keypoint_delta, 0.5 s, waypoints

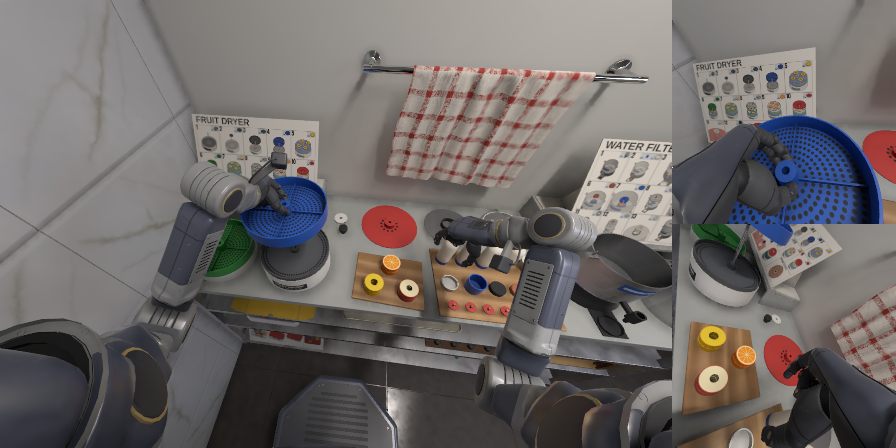R 301 507 329, 4 100 6, -63 -2 78, 46, tips 15 5 125, 15 88 125, 6 43 74, -10 40 66, -22 40 59. L -131 418 407, 40 91 15, 36 0 -93, 23, tips 15 -28 124, 23 -66 125, 7 -67 125, -10 -42 56, -22 -42 51. Base. Head 5 50. Camera 1500, 0 77 64, 100 0 0

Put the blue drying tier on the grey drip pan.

R500500500497500503503500496t500500499i500500500m500500500r500500500l500500500 L502592500491501513501502484t501487497i499506498m500506498r500500500l501501501 E501499
